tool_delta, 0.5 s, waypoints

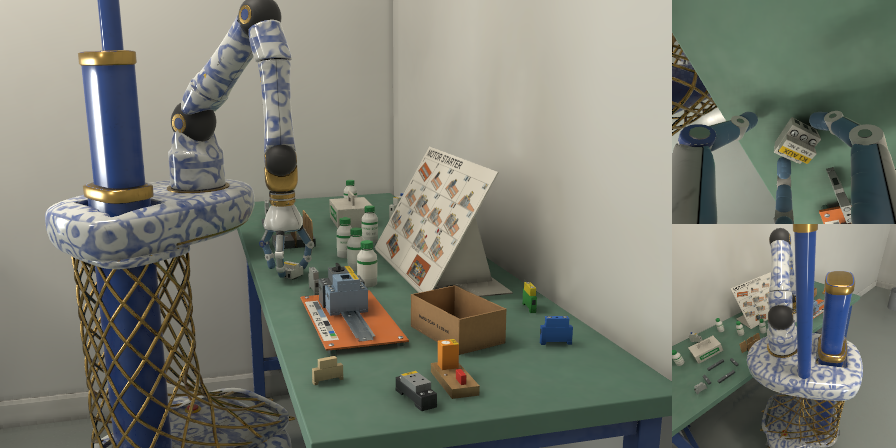R -130 489 1607, 0 100 0, 80 0 -60, 67, tips 0 -42 147, 36 20 146, -36 21 146. Base. Camera 516, -1 24 97, 100 2 0

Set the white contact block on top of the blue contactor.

R500500503501499499485t500519500i492496501m508495501 B500500500
